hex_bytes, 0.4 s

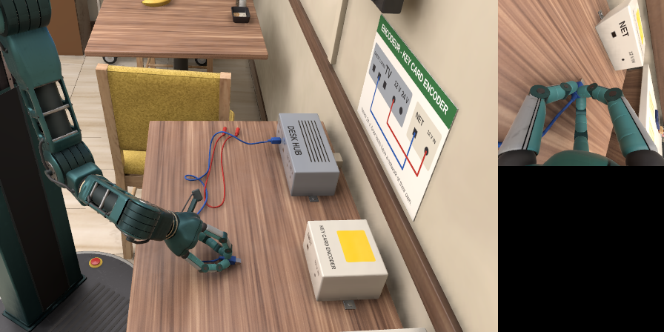R 6 827 712, 82 58 -1, 28 -41 -87, 6, tips 0 -15 152, 2 1 147, -14 8 151. Base. Camera 855, 4 62 78, 100 -7 0

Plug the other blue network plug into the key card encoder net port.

8A5861775800800800FFF8008008008008008007FF7F4801800800800
